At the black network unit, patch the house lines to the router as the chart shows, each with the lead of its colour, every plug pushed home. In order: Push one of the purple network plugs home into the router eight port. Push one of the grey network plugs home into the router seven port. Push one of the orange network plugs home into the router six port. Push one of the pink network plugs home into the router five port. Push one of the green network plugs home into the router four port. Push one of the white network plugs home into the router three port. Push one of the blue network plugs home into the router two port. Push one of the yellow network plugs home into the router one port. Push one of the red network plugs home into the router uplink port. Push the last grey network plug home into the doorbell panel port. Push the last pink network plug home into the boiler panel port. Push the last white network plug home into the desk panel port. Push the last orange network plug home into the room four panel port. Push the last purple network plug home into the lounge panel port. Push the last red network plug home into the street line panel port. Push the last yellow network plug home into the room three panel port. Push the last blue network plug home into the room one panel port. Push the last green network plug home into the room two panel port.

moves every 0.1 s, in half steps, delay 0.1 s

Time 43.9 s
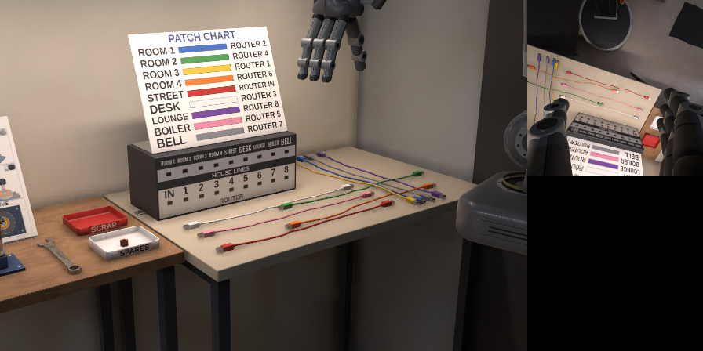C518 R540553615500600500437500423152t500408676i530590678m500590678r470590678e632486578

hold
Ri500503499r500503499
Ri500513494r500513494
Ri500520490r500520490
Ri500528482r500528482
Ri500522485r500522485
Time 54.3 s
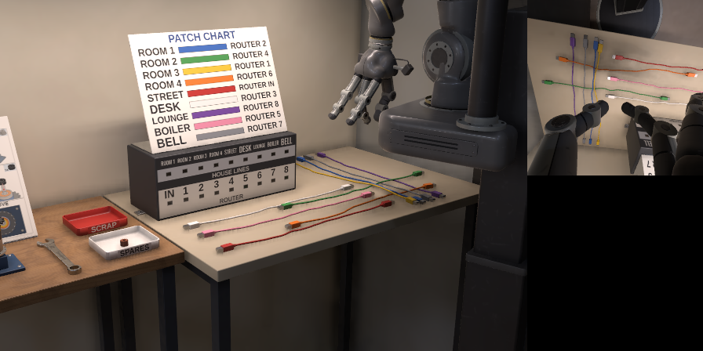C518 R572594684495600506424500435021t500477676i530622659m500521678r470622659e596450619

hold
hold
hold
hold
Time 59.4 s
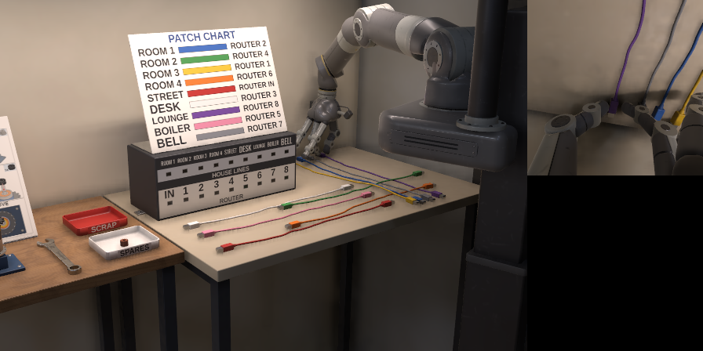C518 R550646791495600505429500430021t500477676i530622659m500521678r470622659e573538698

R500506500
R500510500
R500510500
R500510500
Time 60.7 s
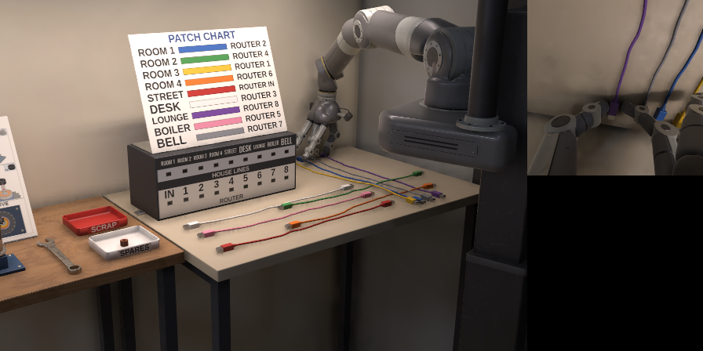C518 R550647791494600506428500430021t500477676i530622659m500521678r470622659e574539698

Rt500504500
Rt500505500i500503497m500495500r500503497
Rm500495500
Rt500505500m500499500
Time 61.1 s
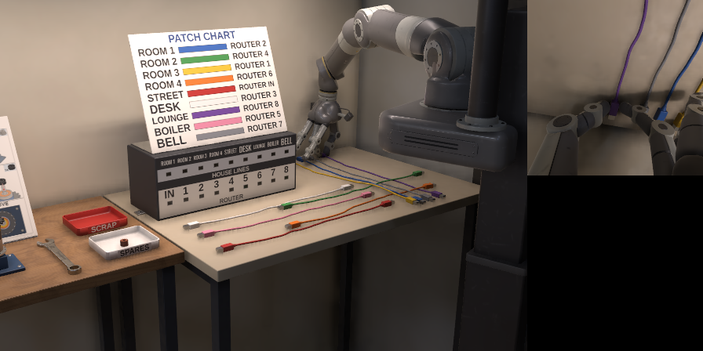C518 R550647791494600506428500430014t500479676i530621660m500517678r470621660e574539698

R497508495t500504499i500503497m500494498r500503497
Rt500508497i500499500m500488495r500499500
R497506495t500511495i500495504m500482492r500495504
R497496495i500493505r500493505
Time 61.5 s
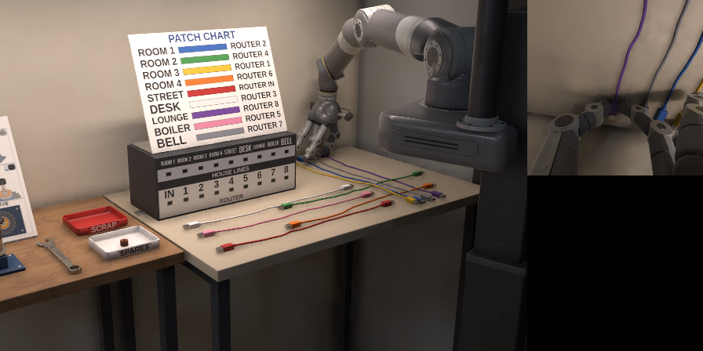C518 R550647791494600506428500430011t500481676i530619662m500515678r470619662e574539698

R499482497t500512496i500495504m500483493r500494504
R500468500i500497502r500496502
R500464500i500499501
R501478498r500502498
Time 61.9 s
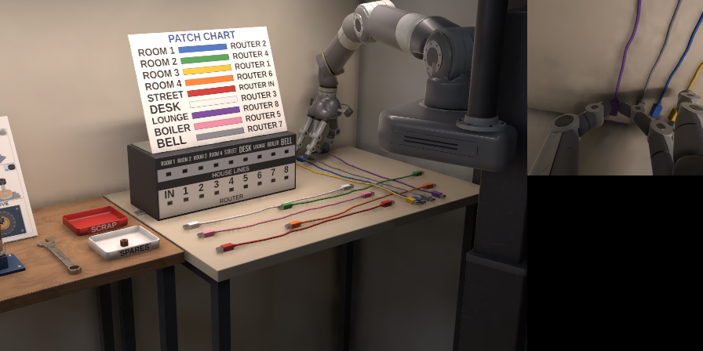C518 R550643790494600506428500430009t500482676i530610669m500514678r470605672e574536698

Ri500498501
hold
hold
R501480498t500514494i500497501m500479490
R501456496t500522490i500497502m500467483r500507495
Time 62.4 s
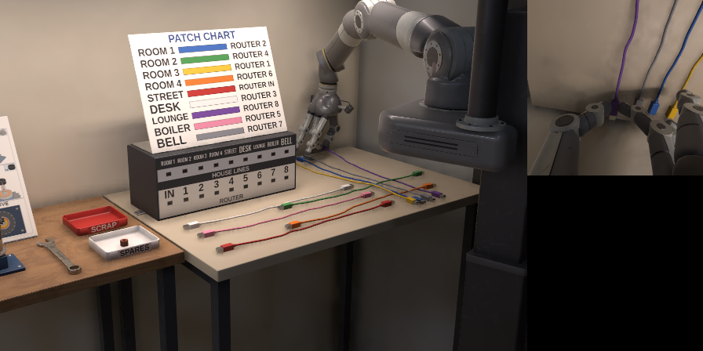C518 R550641790494600505428499430009t500482676i530607671m500514678r470602674e574533698

R505432491t500525488i500496502m500463479r500507496
R512418483501502498500t500525487i500495503m500462478
R517408474i500496502m500463479r500505497
R522404467i500496502
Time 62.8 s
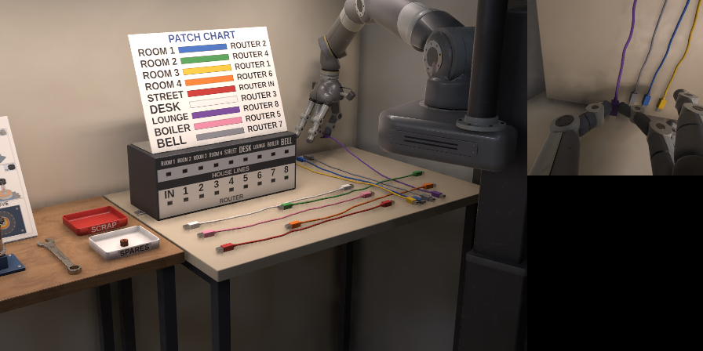C518 R551628788494600506428500431008t500482676i530603673m500514677r470605672e574520695

R526410454500500500500
R529420440
R526434424i500497501
R524450411e503408434
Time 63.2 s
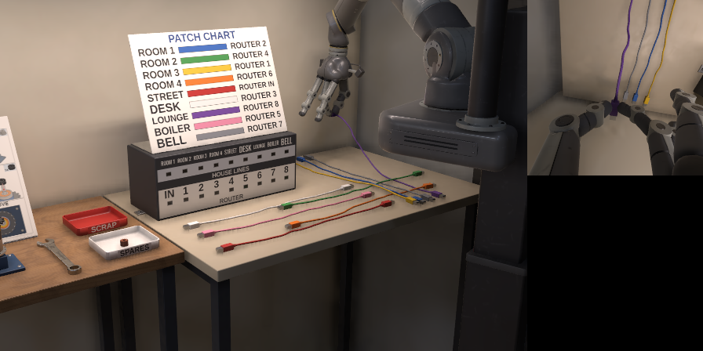C518 R557608778494600507428501431008t500483675i530599675m500514677r470608671e577497685

R520466403499502497500e502416431
R519476399i500497501e510424432
R520484397e512434432
R518490396
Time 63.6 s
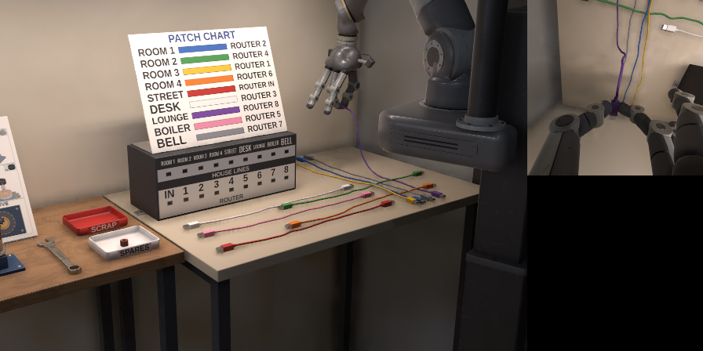C518 R561600758495600508427502432008t500483675i530596676m500514677r470608671e579477670

R512498396
R506506394498502499500
R497514396
R488522399
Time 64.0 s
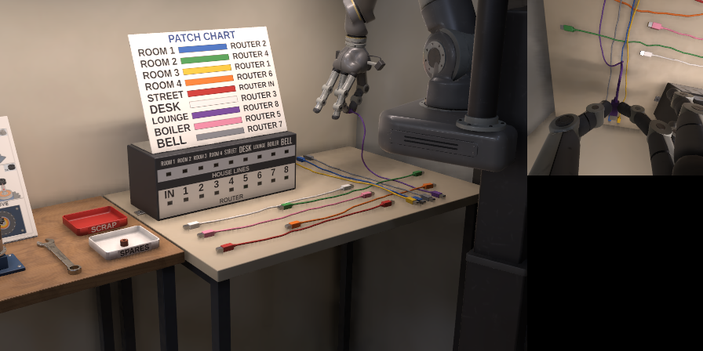C518 R564599734495600508427502432008t500483675i530594676m500514677r470608671e582466656

R477532406501500498500
R469542411
R458550418
R451556426
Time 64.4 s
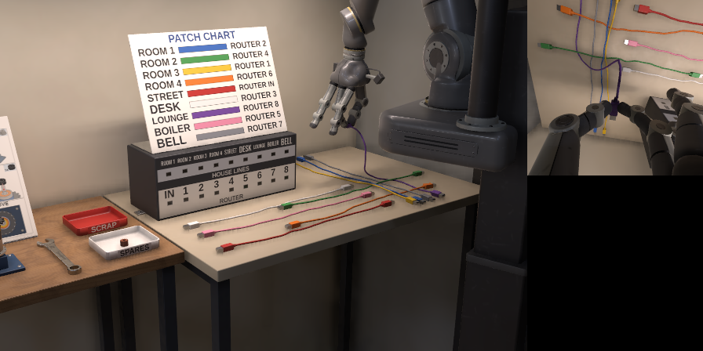C518 R559606713496599509426503432008t500483675i530594676m500514677r470608671e580461647

R446560435
R441564442500502500500
R438566447
R435566455
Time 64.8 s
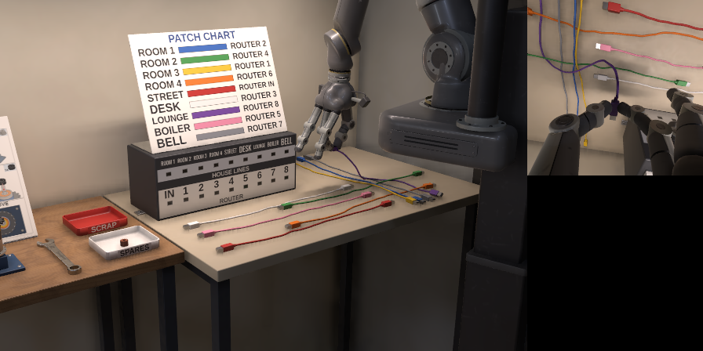C518 R547619698496600509426503433008t500483675i530594676m500514677r470608671e570465648

R433564460500500500500
R434558469
R442546485
R452532499e455532502
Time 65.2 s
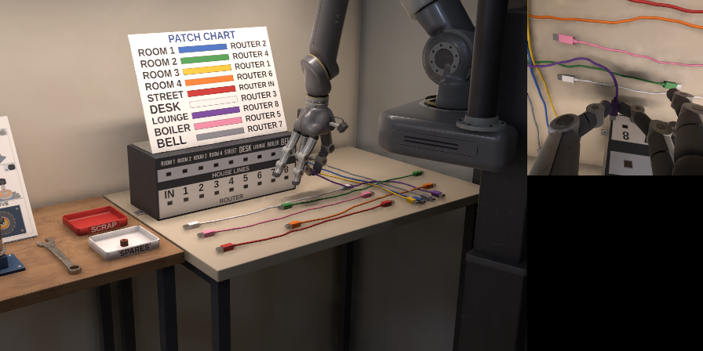C518 R532634690497600509426504433008t500483675i530594676m500514677r470608671e555474650

R465518509e470524500
R474510514e487516506
R484502516
R492500512
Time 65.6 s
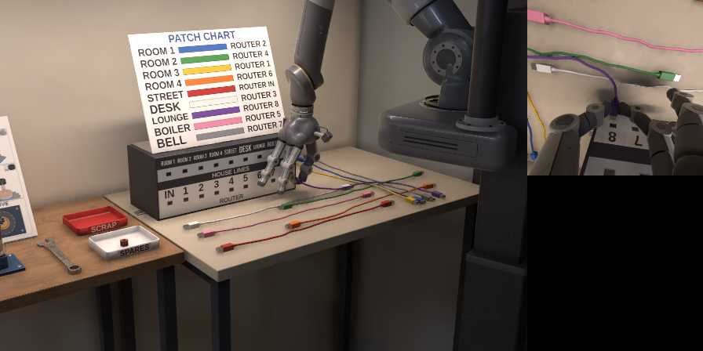C518 R523639691497600509426503433008t500483675i530594676m500514677r470608671e548480651

hold
hold
R500498500
hold
hold
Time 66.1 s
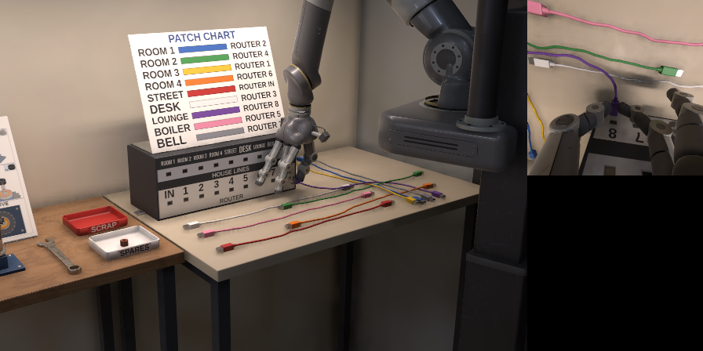C518 R522639693496600509426503433008t500483675i530594676m500514677r470608671e548480651

R498500499
R494500500
R493498502
R494498504
R496500507
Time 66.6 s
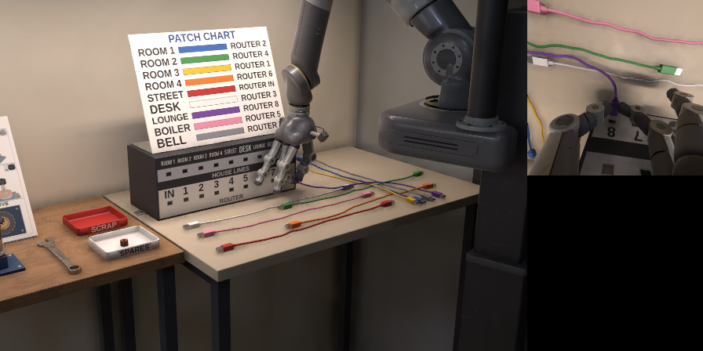C518 R521639693496600509426503433008t500483675i530594676m500514677r470608671e547481651

R498500506
R498500506
R496500505
R496500505502498501500
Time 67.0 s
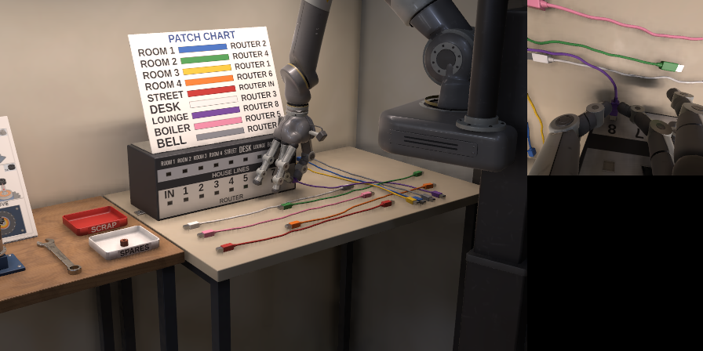C518 R521639694496600509426503433008t500483675i530594676m500514677r470608671e547481651

R496500507503496503500
R495500509503494503500
R495500509503494503500
hold
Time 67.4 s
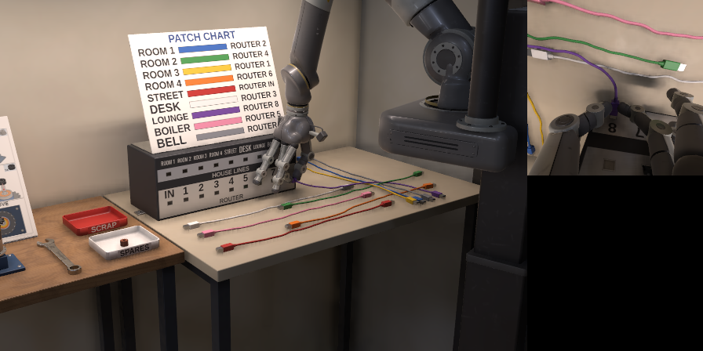C518 R520639695495599510427503431008t500483675i530594676m500514677r470608671e548481652

hold
hold
R496500505500502500500
hold
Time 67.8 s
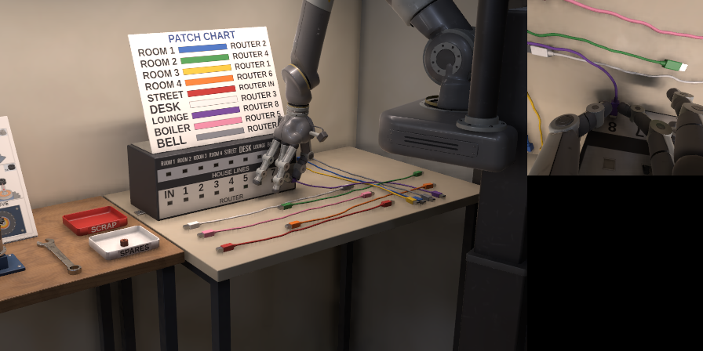C518 R520639695494599511428503430008t500483675i530594676m500514677r470608671e548481653

R497500508502494501500
R496500511506490502500
R494498511503492503500
hold
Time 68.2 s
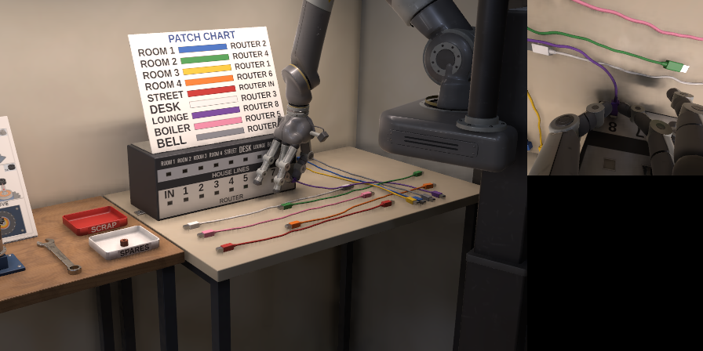C518 R520639696494599511430504428008t500483675i530594676m500514677r470608671e548481653

R495500509502500501500
hold
R493500508
R499500502500500500500
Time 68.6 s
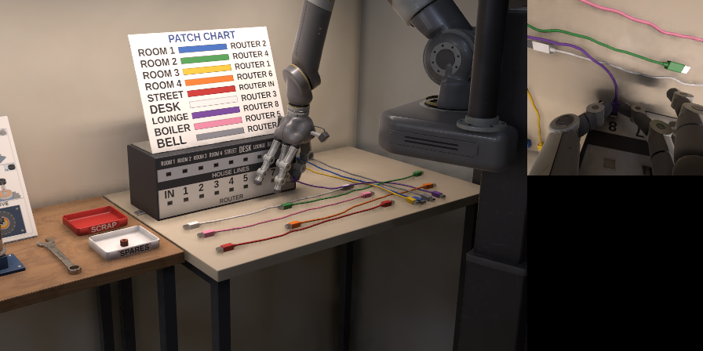C518 R520639696493599512431504428008t500483675i530594676m500514677r470608671e549481653

hold
hold
R499500502
R500500500
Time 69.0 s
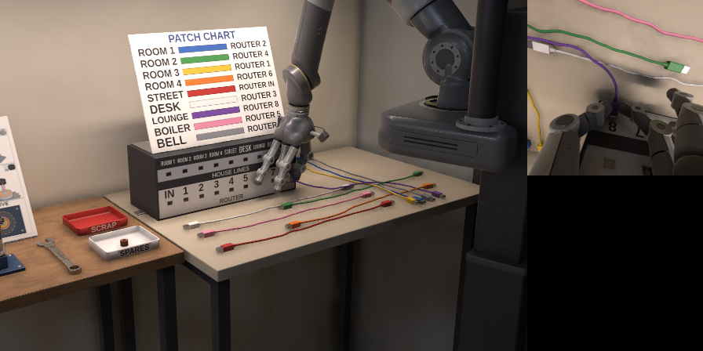C518 R520639696494599511431504428008t500483675i530594676m500514677r470608671e549481653

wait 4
R498500506502500501500t500514494m500478490
R495500509503500503500t500501500m500498500
R496498507505500504500t500499500m500501500
R496500505505500504500t500497500m500502500
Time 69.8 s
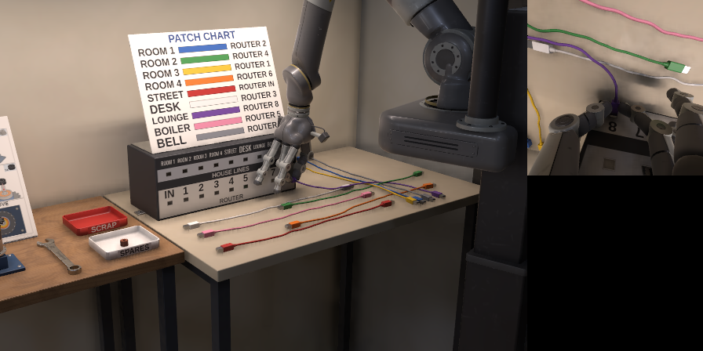C518 R520639696493599512431504428009t500482675i530594676m500515678r470608671e549481653

R501502496501504504500t500497500m500501499
R508504488500508506500t500497500m500501499
R512504483499510508500
R513504479497512509500
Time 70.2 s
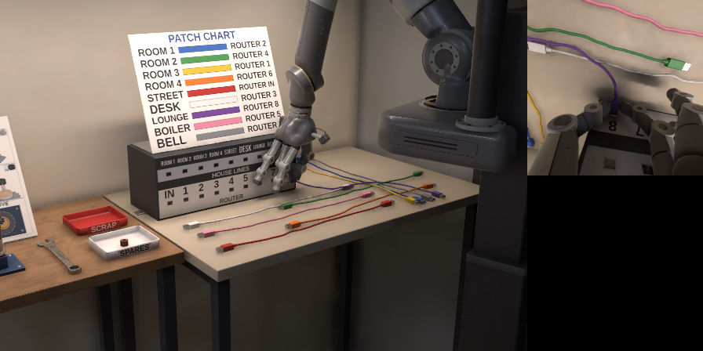C518 R520639695490598514429503430015t500479675i530594676m500517678r470608671e550480654

R513506481497512509500i500502499m500501500r500501499
R509504486497510508500t500499500i500530481m500497500r500517486
R505502491
hold
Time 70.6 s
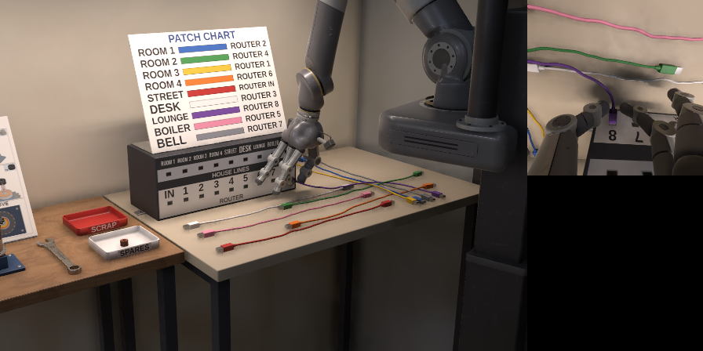C518 R523640691484598514423497437016t500478676i530600674m500518677r470608670e556479658

Rm500496500
R499500502
R499500504i500501499m500496500
R497500503m500496500
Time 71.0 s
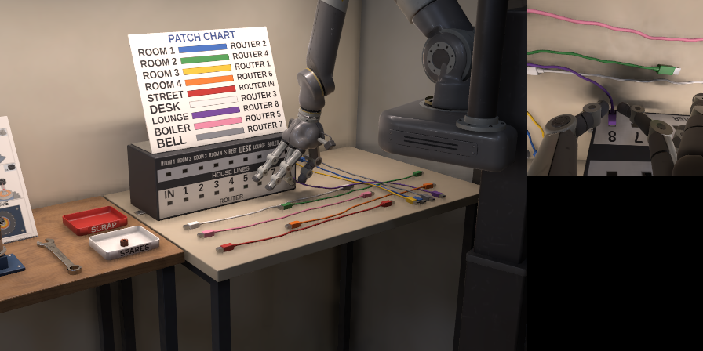C518 R523640691484598514423496437013t500477676i530624658m500513678r470619662e557479659

R496500505
R495500509m500496500
R491500514m500499500
R488500517t500507498i500498502m500491496r500504497
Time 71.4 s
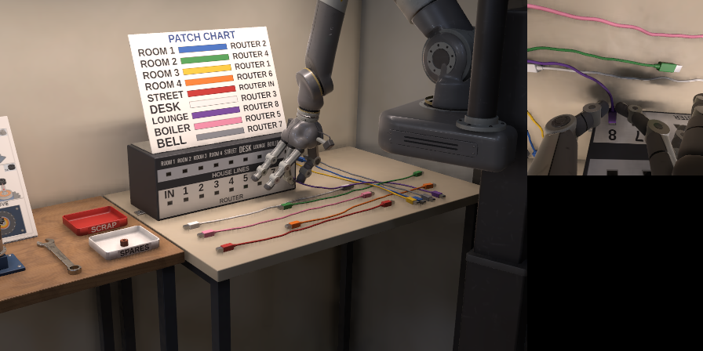C518 R522640692484598513423496437010t500477676i530624657m500510678r470620661e556480659

R487500519t500517493i500494505m500474486r500501499
R490500518t500525489i500493506m500463477r500496503
R490498518t500527488i500493506m500460475r500492506
R487498521t500527487i500492506m500459473r500492506
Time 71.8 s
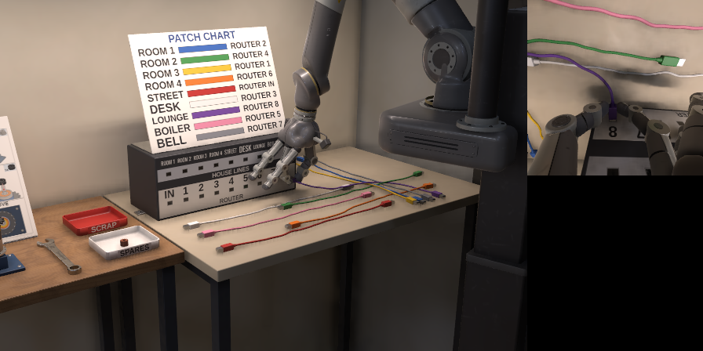C518 R520641694485598513422496437009t500479675i530620661m500511677r470620661e555481659

R487498521i500492506m500459474r500492506
R490498518i500492506r500492506
R499496504i500492505
R510496489504502501500r500492505
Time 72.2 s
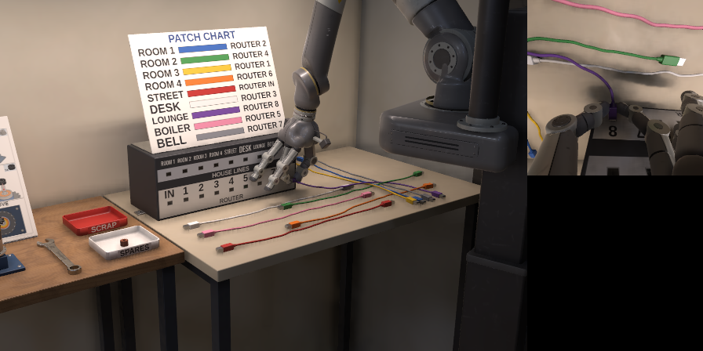C518 R520641694485598512423496436008t500480675i530612668m500511677r470614666e555481660

R513498486i500497502r500493505
R513500486i500496502r500494504
Ri500496502r500495503
R501498496t500524489i500497502m500462477r500499500
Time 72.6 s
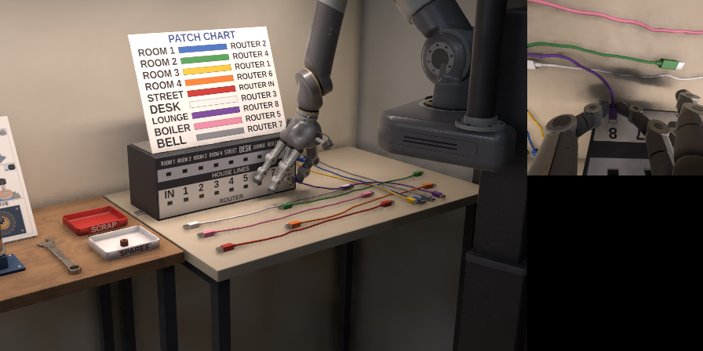C518 R522640693484598514423496437008t500479675i530606671m500511677r470607671e556480659

Rt500519492i500495503m500469483r500498501
Rt500514495i500494503m500477489r500495503
Rt500512496i500498501m500479490r500494503
R499500504t500513495m500477489r500497501
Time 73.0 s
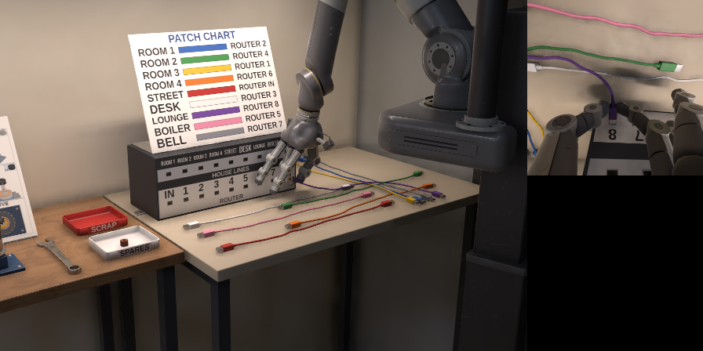C518 R522640692484598514423496437008t500479675i530600675m500511678r470603673e556479659

R496500507t500514495i500500499
R492500510i500500499r500499500
R490500516i500499500r500497501
R487500519i500497501
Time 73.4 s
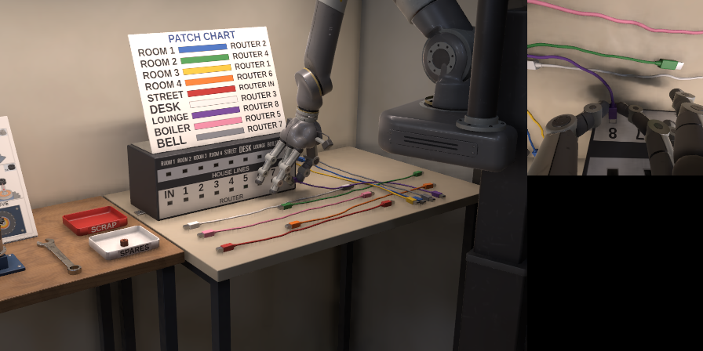C518 R521640693484598514422496437009t500479675i530598675m500511678r470599675e556480659

R487498521t500518493m500472485r500496501
R485498525t500521491m500468482
R483498526t500524489m500463478
R480498527t500527487m500459474
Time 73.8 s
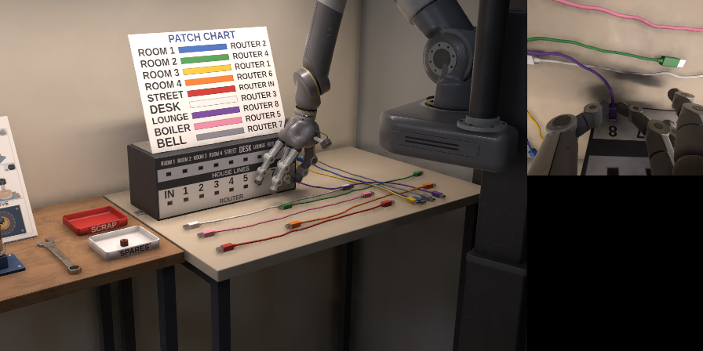C518 R520641694484598513424496435008t500479675i530596676m500511678r470598674e556481660

R483498524t500530485m500456470
R498498506t500531484m500454468r500497502
R510498489
R514498484
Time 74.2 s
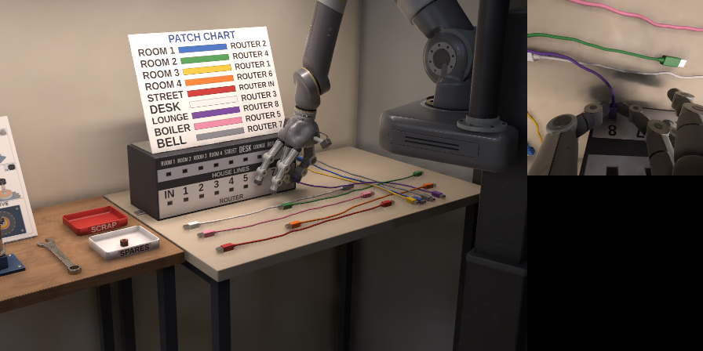C518 R520640695484598513425496434008t500480675i530595676m500511678r470597675e556481660

R514498484
hold
R504498495t500528486i500498501m500456471r500498501
Rt500523489i500495502m500463477r500495502
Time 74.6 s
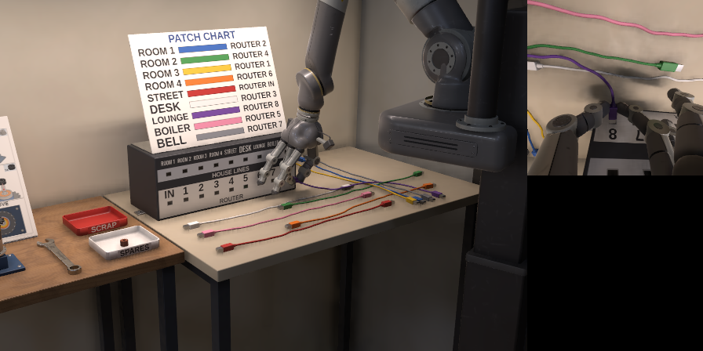C518 R522640692484598514423496436008t500480675i530595676m500511678r470595676e556480659

Rt500518492i500492503m500470483r500493503
R500500500t500513495i500495502m500477488r500495502
R496500505i500499500r500499500
R492500510i500503499r500503499
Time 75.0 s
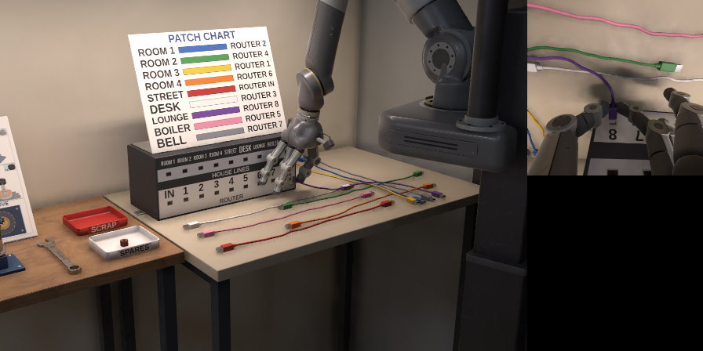C518 R522640692484598514423496437008t500479675i530589678m500511678r470590678e556479659

R491500514
R490500518i500504499r500504499
R487498519t500516494i500503499m500474487r500502499
R483498524t500519492m500469483r500502499
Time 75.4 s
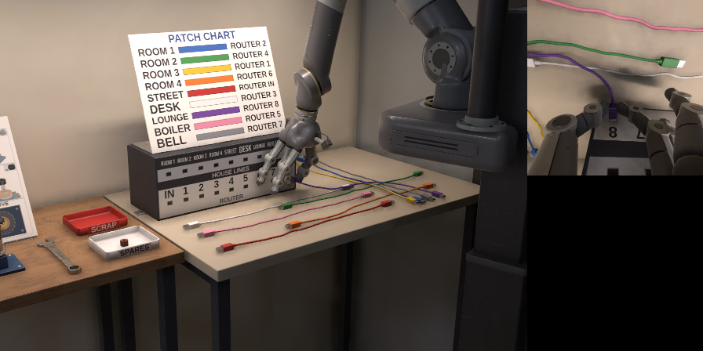C518 R521640694484598513423496436009t500479675i530592677m500511678r470592678e556480659

R480498527t500523490m500465479
R478498528t500526488m500461475
R478498528t500528486m500457471
R481498525t500531484m500453467
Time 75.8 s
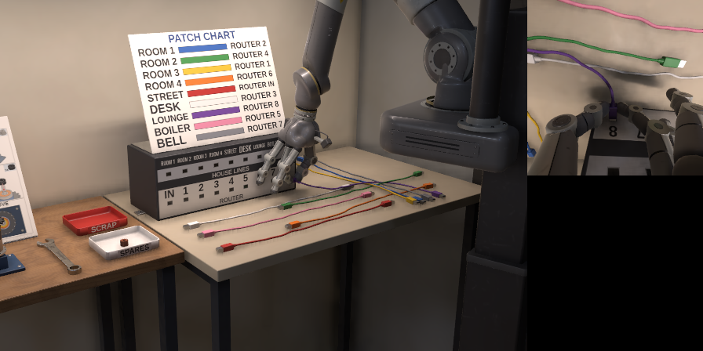C518 R520641694484598512424496435008t500479675i530594677m500511677r470592677e556481661

R493498508
R506498489
R510498484
R511498485
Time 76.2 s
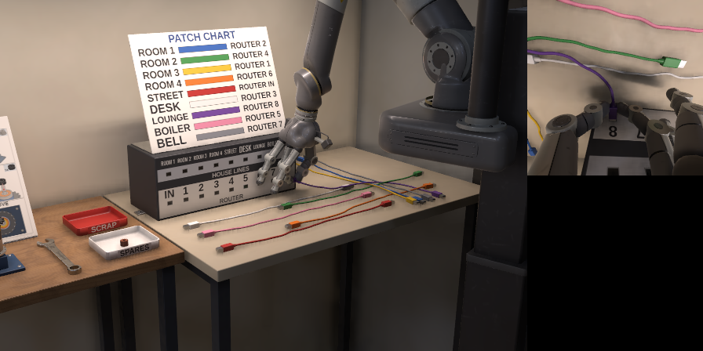C518 R521641694484598514424496435008t500480675i530594677m500511677r470593677e557480660

R508498490
Rt500526487i500499500m500459473r500499500
Rt500521491i500495502m500466480r500494502
Rt500516494i500494502m500473486
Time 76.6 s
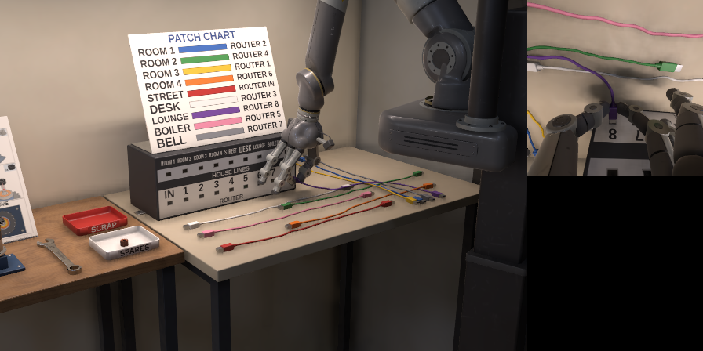C518 R522640692484598514423496437008t500480675i530594677m500511677r470594677e556479659

Rt500513495i500497501m500477489r500498501
R503500497t500512496i500501500m500479490r500502499
R504500493i500504499r500504499
R505500491t500512496m500480491r500504499
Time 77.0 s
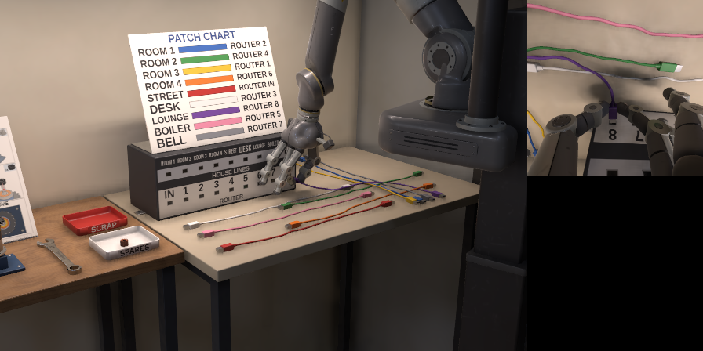C518 R522640692484598514423497437009t500479675i530590678m500511678r470590678e556479659

R504500493i500502499m500481491r500503499
R503500497i500501499
Ri500501499
Rt500511496
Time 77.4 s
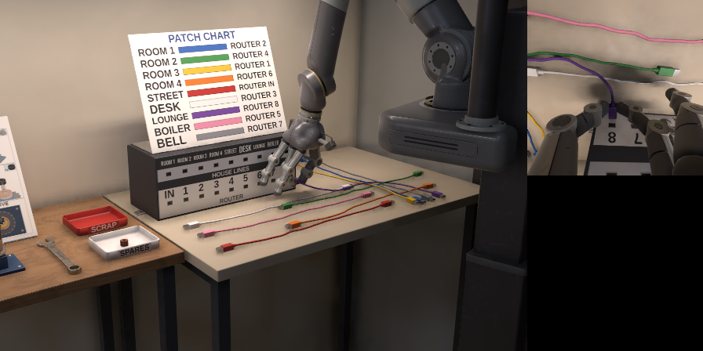C518 R523640690484598514422497437009t500479675i530593677m500511678r470594677e557479659

Rm500482492
Ri500501500
R500498500
Re503500492
Re506502489
Re507504485
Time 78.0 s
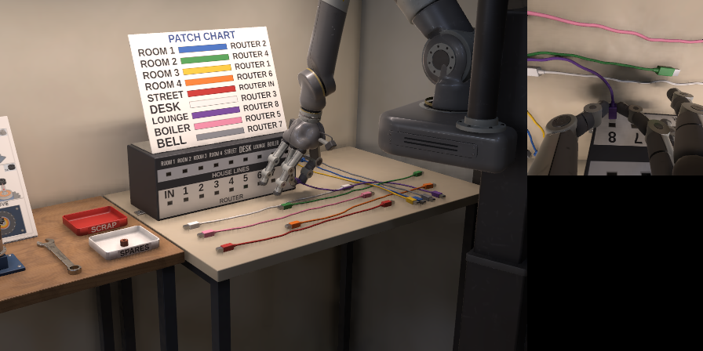C518 R523640690484598514422496437009t500479675i530595676m500511678r470594677e557479658

Re508504482
Re511508479
R500498500e512508477
Re512510472
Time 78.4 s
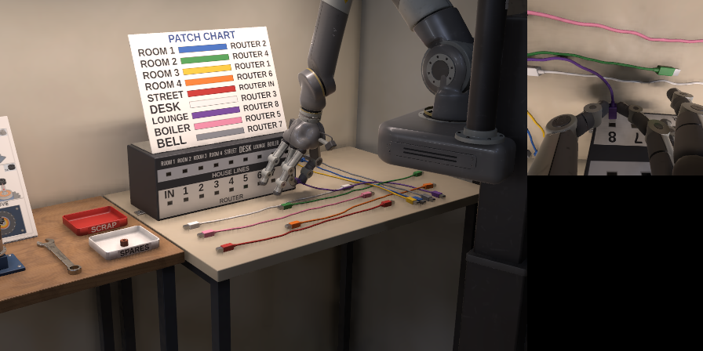C518 R523640690484598514422496437009t500479675i530595676m500511678r470594677e559481654

Re514512471
Re515514469
Re515516469
Re515516469
